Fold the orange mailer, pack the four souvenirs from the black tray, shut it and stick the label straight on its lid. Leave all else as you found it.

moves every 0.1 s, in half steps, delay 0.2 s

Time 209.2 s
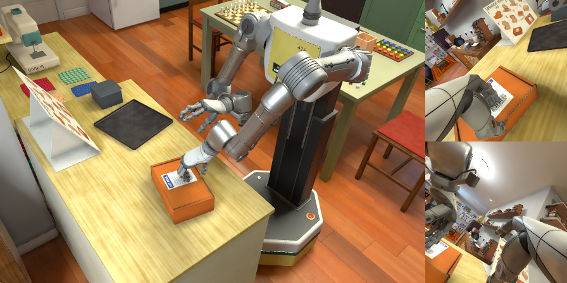C542 R488728529429561465446421472104t509490633i526610636m507613635r489543571e516754630 L492749486507599511598491519041t514479634i524421635m507423634r488420631e566629466

L507488499i501498501m500495502r500498500
L510464490t500502500i501495501m500492502r500496500
L516448472t499506500i500493500m500491501r500493500
L529450456t499509500i500492500m500492500r500491500
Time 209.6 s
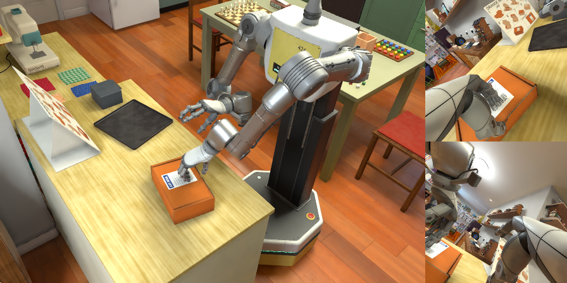C542 R488729529429561465446421472104t509490633i525608636m507613635r489543571e516754630 L493746485508599511598490520045t514480634i525418636m507418636r488418631e567627466

L536458440t498510500i499491500m500492500r500490500
L540464426t498510500i500490500m500491500r500490500
L542468422t498511500i500490500m500490500r500490500
L541470423t498511500i500489500m500490500r500490500
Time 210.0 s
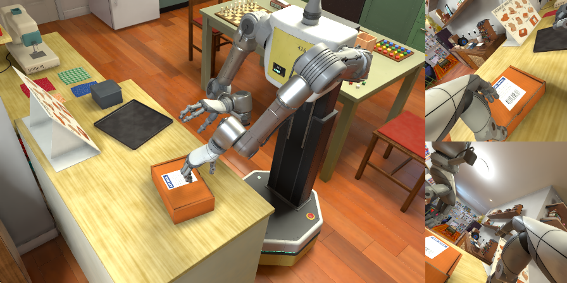C542 R488728529429561465446421472104t509490633i525608636m507613635r489543571e516754630 L499738475508599511598490519065t512489634i525408636m507408636r488407632e575621462

L540468426t498511500i500490500m500490500r500490500
L538472436t498510499i500490499m500489499r500490500
L522484464t499508499i500492499m500491499r500491500
hold
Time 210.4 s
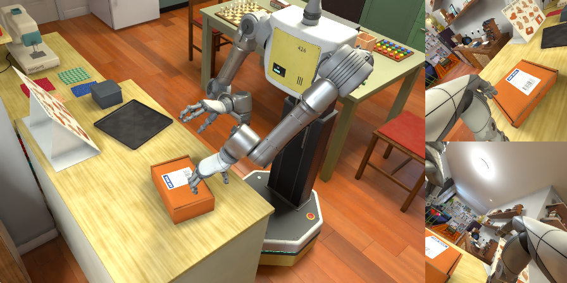C542 R488728529429561465446421472104t509490633i525608636m507613635r489543571e516754630 L508731457508599511598490519096t509505634i525393636m507393636r488392632e592617454

L500498503
hold
hold
L501498502
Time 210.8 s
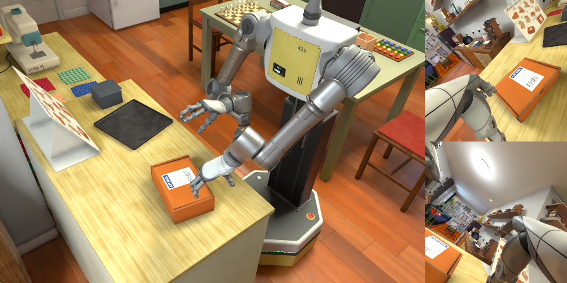C542 R488728529429561465446421472104t509490633i525608636m507613635r489543571e516754630 L509730455508599511598490519104t509510633i525388635m507388635r488387632e593617454

R504498502 L500498503
R505498503 L498498504
R504498505
hold
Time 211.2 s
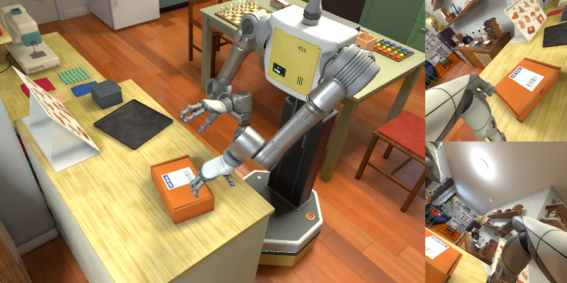C542 R489728529429561465446421472104t509490633i525608636m507613635r489543571e516754630 L509730455508599511598490519104t509510633i525388635m507388635r488387632e592617454

hold
hold
hold
hold
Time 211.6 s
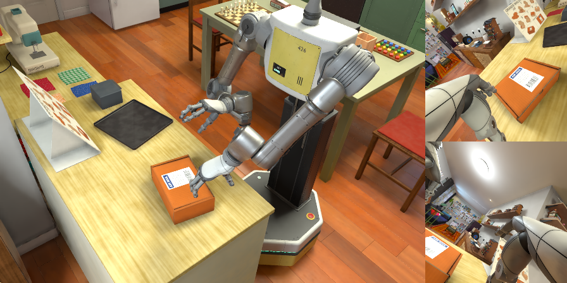C542 R489728529429561465446421472104t509490633i525608636m507613635r489543571e516754630 L509730455508599511598490519104t509510633i525388635m507388635r488387632e592617454

hold
hold
R501498502
hold
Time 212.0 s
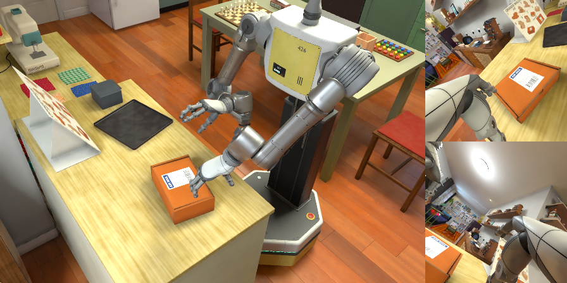C542 R489728529429561465446421472104t509490633i525608636m507613635r489543571e516754630 L509730455508599511598490519104t509510633i525388635m507388635r488387632e592617454

done
